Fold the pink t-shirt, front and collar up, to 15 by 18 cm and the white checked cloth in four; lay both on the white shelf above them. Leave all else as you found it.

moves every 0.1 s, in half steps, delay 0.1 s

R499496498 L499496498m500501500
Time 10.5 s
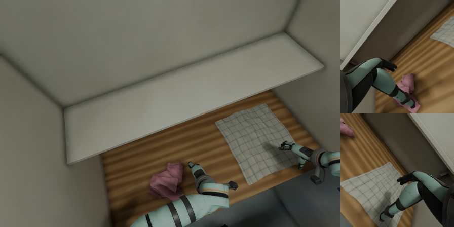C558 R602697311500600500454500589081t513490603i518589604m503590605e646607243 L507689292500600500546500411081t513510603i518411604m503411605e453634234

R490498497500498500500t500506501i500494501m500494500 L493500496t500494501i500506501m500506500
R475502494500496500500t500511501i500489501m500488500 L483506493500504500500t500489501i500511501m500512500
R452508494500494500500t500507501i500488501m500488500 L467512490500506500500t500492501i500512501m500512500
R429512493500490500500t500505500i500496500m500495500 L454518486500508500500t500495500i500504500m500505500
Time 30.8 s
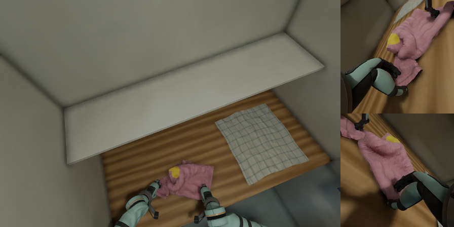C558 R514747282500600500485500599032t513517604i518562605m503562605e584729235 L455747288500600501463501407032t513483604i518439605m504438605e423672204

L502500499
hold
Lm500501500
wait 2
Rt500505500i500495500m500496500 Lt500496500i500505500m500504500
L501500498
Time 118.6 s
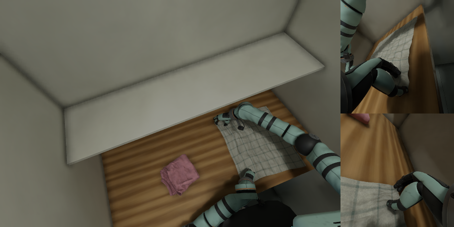C558 R548747379498600501406498534034t512516604i518562605m503563605e620691321 L568747299501600501451502413034t512484604i518437606m504437606e497727240

Rt502500501 L498504500
hold
L500504500
R500506498 Li500500499
Rt503500500
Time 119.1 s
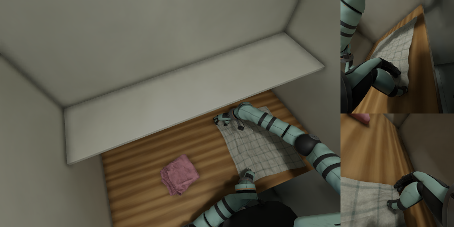C558 R547747379499600501406499534034t511516605i518562605m503562605e619691321 L568747299501600501451502413034t512484604i518438606m504437605e497727241

Rt503500500 Lm499500500
Rt502503500i500498500m500497500 Lt501498500i500502500m499503499
Rt501505500i500496500m500495500 Lt500496501i500504501m500505500
R500504498m500495500 Lt500496500m500505500
R500504498t501505500i500496500m500495500 Lt501495500i500505500m500505500
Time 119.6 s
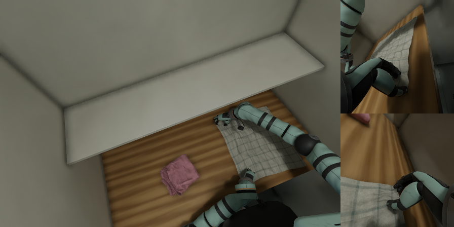C558 R548747379499600501406499533030t512517605i518560605m503559605e619691321 L568747299501600501451501413030t512483605i518440606m503441605e497727241

Rt501505500i500496500m500495500 L500502500t501494500i500507500m500505500
Rt501505500i500496500m500495500 Li500507500m500505500
Rt501506500i500496500m500495500 Lt500495500i500506500m500505500
Rt501506500i500496500m500495500 L498504500t500494500i500507500m500505500
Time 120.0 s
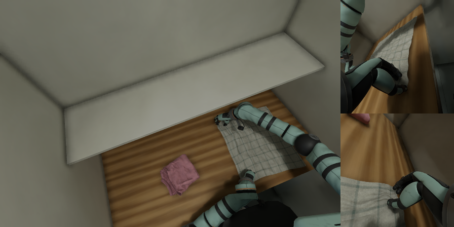C558 R548747379499600501406499534022t512519605i518555605m503553605e619691321 L568747299501600501451501413020t512479605i518447606m503447605e497727241

Rt501506500i500496501m500495500 Lt500494500i500507500m500505500
Rt501507500i500496501m500494500 Lt500493500i500508500m500505500
Rt501507500i500495500m500494500 L500504500t500493500i500509499m500505500
Rt500508499i500493499m500494499 Lt501493500i500509498m500505500
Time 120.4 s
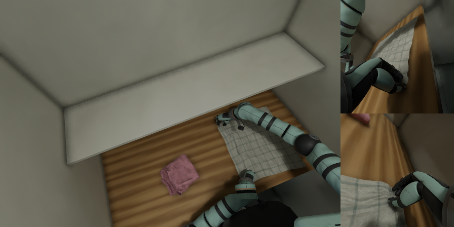C558 R548747379499600501406499534012t512523605i518550606m503546606e619691321 L568747299501600501451502413007t512474605i518455606m503453606e497727241

Rt500503499i500493499m500494499 L498502500t501492500m500506500
Ri500494500m500495500 Lt501492499i500503499m500506499
R500504498i500495499m500496500 Lt500492499m500507499
Ri500495499 Lt500491499
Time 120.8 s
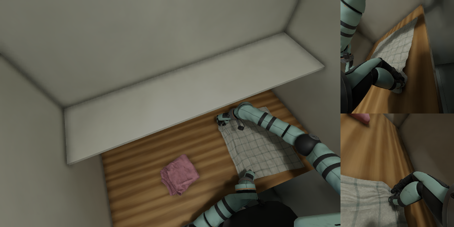C558 R548747379499600501406499534004t513525605i518543606m503540605e619691321 L568747299501600501451502413000t512468605i519460605m503458606e497727241

Rt501508498i499496499m500498499 Li499502499
Rt502522493i498489495m501495497 Lt501489496i498506497m501504498
Rt504533485i497482490m501490494 Lt503475490i497515493m501508496
R498504498t505535482i497479488m501488493 Lt506464481i496523487m502511493
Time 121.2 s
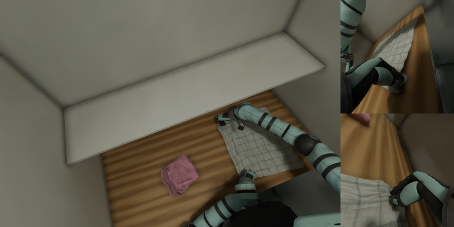C558 R548747379499600501406499534000t513529604i518539604m504538605e619691321 L568747299501600501451502413000t511464605i518459605m503462605e497727240

Ri497481488 Lt506463478i496525485m501511493
R500502498t505526485
Ri497482488 Li496522486
R500504496 L500502498
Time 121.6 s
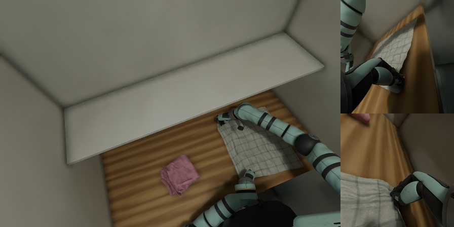C558 R547748379498600501406498534000t511538602i517535603m504535603e619691321 L568747299501600502451502413000t511460604i518462604m503463605e497727240

Rm501491494
Rt506526484
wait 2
R500500498 L498498498
R498494496502500500500 L496494498
R495486493 L494486495
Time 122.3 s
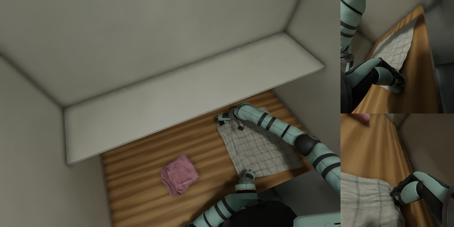C558 R547748379498600501406498534000t512538602i517535603m504535603e620691321 L568747299501600501451502413000t511459604i518462604m503463605e497727240

R493478493504498502500 L493478493
R493474493506498503500 L493476493t506467480
R493476493 L493480493
R494482495502500500500 L495484493
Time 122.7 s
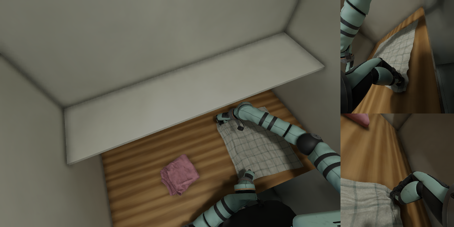C558 R546743378497600504406496533000t512539602i517536603m504535603e622690321 L566743298501600502451502413000t511458604i518462604m503463605e497728240

R496488496502500500500 L496488496
Rt504517491i499490494m500498497 L498494498500500502500t501504501i500497501m500495501
Rt502511495i499494497m500500499 Lt501505501
Rt502509495i501495498m500501499
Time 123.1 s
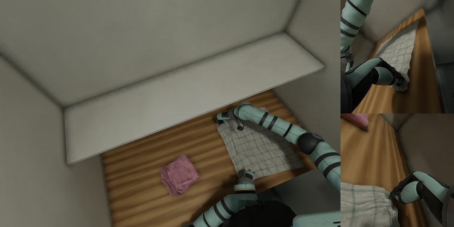C558 R545742378497600505406496533000t511539601i517537604m503537603e622690321 L566742298501600501451501413000t512460604i519457606m503462604e497728240

Rt501500499i502500500m500502501 Lt501501500m500497501
Rt500494501i502503501m500503502 Lt501495498i498507498m500499500
Ri499504502m500503502 Lt501497498i499505498
Rt499495501 Lt500501499i500503499m500497501
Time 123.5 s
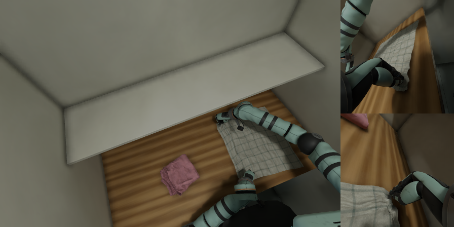C558 R545742378497600505406496533000t512538601i520539605m503538604e622690321 L566742298501600501451501413000t512461604i518457606m503461604e497728240

Ri501502501 Lt500503500i501500500m499497501
Rt498495501 Lt500502500i501500500
Lt500501500
hold
hold
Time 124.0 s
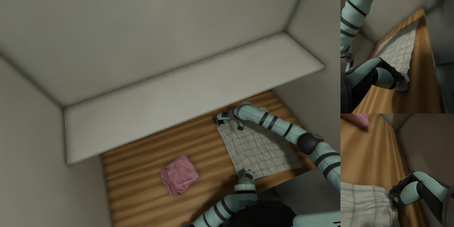C558 R545742378497600505406496533000t511535601i521541605m503540605e622690321 L566742298500600501451501413000t512462603i519458606m503461604e497728240

Rt499503499i499497499m500499499 Lt499500500
Rt501516493i497488495m500494497
Rt503527485i496482490m501490494 Lt499501499
Rt503521489i500485492m502492496
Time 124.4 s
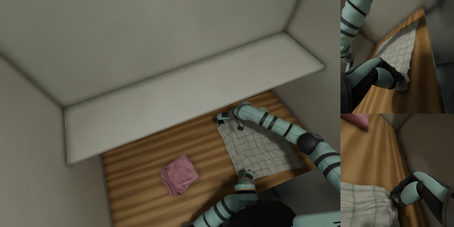C558 R545742378497600505406496533000t508537600i515536603m502541605e622690321 L566742298500600501451501413000t512461603i520458605m503461604e497728240

Rt503513494i502493497m501494497 Lt499501499
Rt502506496i503498499m498496497 L500496498m499497502
R504492498502498500500t502499499i504505502m498502499 L504494500500502500500t499507502i501494502m498492503
R510488501502496500500t500480503i504521506m500520503 L510490503500506500500t499524503i502479503m498476504
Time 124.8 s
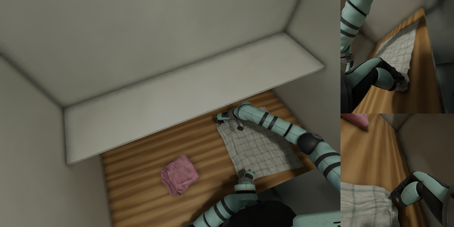C558 R546741378497600506405495532000t509536600i519537604m502544605e623690321 L566741298500600501449501414000t511466603i520456606m501455606e498728240

R520486504502492500500t498464503i503542505m500532503 L519486506500512500500t500536502i502464502m499466502e494488536
R527482507502490500500t501465502i503538502m500531500 L527482509500518498500t501532499i500470500m501471499e486478555
R531482509502488500500i499521499m501518498 L529484511500520500500t501519499i499480499e492478553
R533484510504486500500t503491500i498510498m501509498 L531486511500520500500i498491498m502492498e505482545
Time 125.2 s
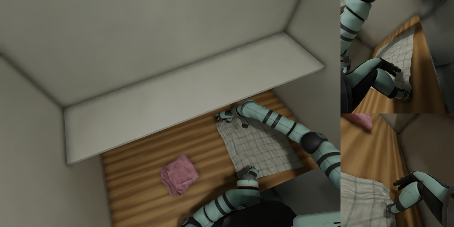C558 R551739380496600507403495525060t509502603i521573608m502575607e626689322 L571739301501600501440501420062t511499604i520425608m502424607e497724250

R535488510504488500500i498506498m501504499 L533488513500520498500i498495498m501497499
R537490510504488500500i499505498m501502499 L535490514500520498500
R535492508502488500500t501500500i499504498 L535492514500520500500t501500500i499499499
R537494508502488500500i499504498 L537494516500520500500m501500500
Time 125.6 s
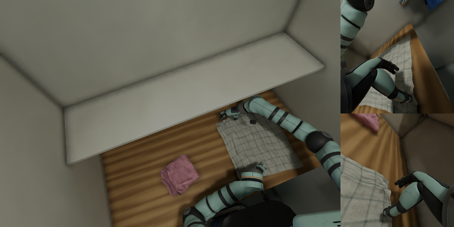C558 R560737383495599509401494514066t511499604i518575608m503579606e631688322 L580737305501600501427501432068t512501604i518421606m503421606e500720258

R541496510504486500500i500504498 L538496518500520498500t501499500i499501499
R543498511504486500500t501500501i500503498 L540498518500520498500
R547502511502486500500t501501501i500503498 L544502521500520500500
R553504514502484498500i500503498 L550506525502520500500
